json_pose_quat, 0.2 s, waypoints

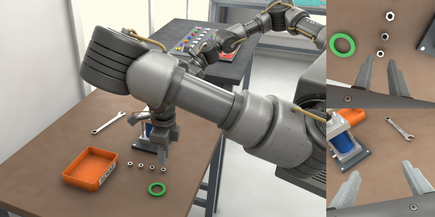R 616 -62 101, 22 84 -50, 97 -26 0, 70. L 430 230 59, 0 0 -100, 40 -92 1, 24. Base. Camera -3 776 658, 53 -67 -53, -78 -62 0
{"right": {"position": [0.616, -0.062, 0.101], "rotation": [0.303, -0.687, -0.529, -0.396], "gripper": 0.070}, "left": {"position": [0.430, 0.230, 0.059], "rotation": [0.002, 0.979, 0.202, 0.001], "gripper": 0.024}, "base": [0.000, 0.000, 0.000]}

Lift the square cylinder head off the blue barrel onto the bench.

{"left": {"position": [0.431, 0.230, 0.060], "rotation": [0.002, 0.979, 0.202, 0.000]}}
